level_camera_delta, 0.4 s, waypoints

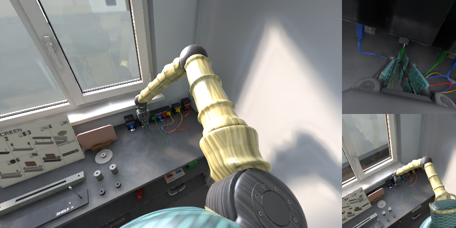R -198 790 778, 0 100 0, 89 0 46, 9. Camera 845, 0 66 75, 100 0 0

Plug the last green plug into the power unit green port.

R497502509500500500491
